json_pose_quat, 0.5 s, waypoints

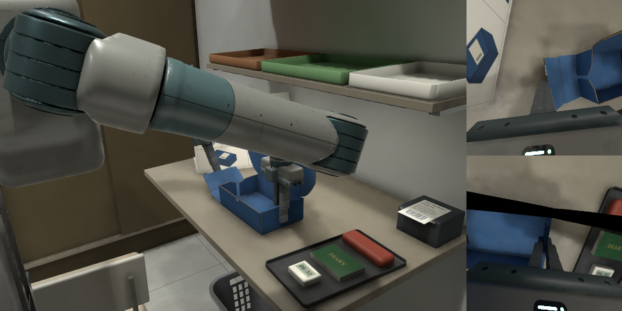R 583 8 39, -1 0 -100, 5 -100 0, 9. L 565 374 49, 20 -30 -93, 3 -95 31, 0. Base. Camera 41 -753 581, 43 83 -35, 88 -48 -5
{"right": {"position": [0.583, 0.008, 0.039], "rotation": [0.001, 1.000, 0.025, -0.003], "gripper": 0.009}, "left": {"position": [0.565, 0.374, 0.049], "rotation": [0.154, 0.983, 0.029, 0.096], "gripper": 0.000}, "base": [0.000, 0.000, 0.000]}

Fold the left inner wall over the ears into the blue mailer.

{"right": {"position": [0.583, 0.011, 0.040], "rotation": [0.002, 1.000, 0.026, -0.001], "gripper": 0.000}, "left": {"position": [0.567, 0.341, 0.080], "rotation": [0.105, 0.990, 0.027, 0.093]}}
